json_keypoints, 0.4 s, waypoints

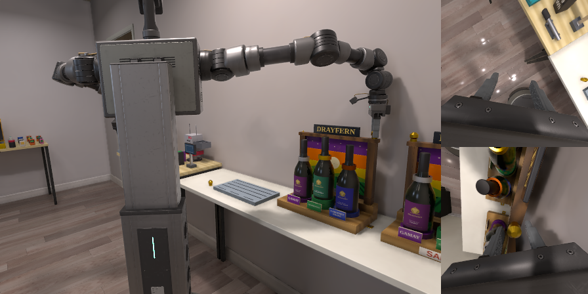R 33 -865 365, 0 0 -100, 92 -40 0, 45. L 513 296 309, 34 -3 -94, -9 -100 0, 66. Base. Camera -1029 -250 542, 98 0 -19, 0 -100 -4
{"right": {"points": [33.0, -864.5, 485.3, 3.8, -851.7, 365.2, 63.1, -877.3, 365.4]}, "left": {"points": [472.5, 299.3, 421.6, 509.6, 253.4, 308.7, 517.0, 339.0, 309.0]}, "base": [0.0, 0.0, 0.000]}

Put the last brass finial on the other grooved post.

{"right": {"points": [32.4, -857.1, 525.8, 2.3, -845.8, 405.8, 62.9, -868.2, 405.8]}, "left": {"points": [472.6, 299.7, 421.5, 509.7, 253.7, 308.6, 517.1, 339.4, 308.8]}, "base": [0.0, 0.0, -0.001]}
